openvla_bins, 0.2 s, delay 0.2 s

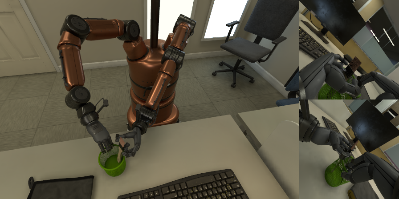R -154 180 575, 15 81 57, 60 38 -70, 2, tips 13 30 104, 18 44 105, 3 45 104, -11 44 102. L -112 174 540, -84 25 -48, -52 -63 58, 30, tips 13 -10 91, 13 -68 92, 5 -37 62, -9 -34 55. Camera 1384, 1 -68 -73

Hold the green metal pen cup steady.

128 128 128 128 128 128 22 128 125 128 128 132 128 128 130 128 128 131 128 137 123 131 128 128 128 94 128 128 128 128 128 128 128 128 128 128 128 128
